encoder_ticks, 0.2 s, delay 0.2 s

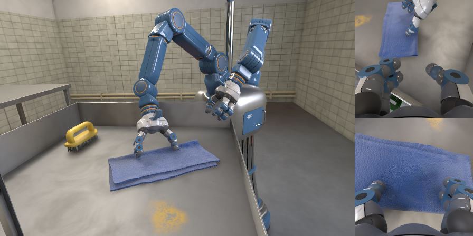R joints 84 31 10 98 69 27 -41, 267 -683 963, 61 -22 -76, -23 -97 9, 101, tips 0 -63 116, 15 61 118, -15 61 118. L joints -57 74 -2 62 37 37 15, 312 -458 1052, -17 -65 -74, -97 26 -1, 42, tips 0 33 116, 15 -32 117, -15 -32 117. Torso joints 253. Camera 812 -989 1275, -77 56 -32, 60 80 -4
3005,2402,2157,3160,2836,2352,1584,101,0,-63,116,15,61,118,-15,61,118,1401,2895,2029,2750,2464,2473,2219,42,0,33,116,15,-32,117,-15,-32,117,253

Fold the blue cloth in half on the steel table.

3051,2401,2189,3210,2899,2342,1487,101,0,-62,116,15,61,117,-15,61,118,1400,2897,2028,2747,2464,2475,2221,42,0,34,116,16,-31,117,-16,-32,118,253
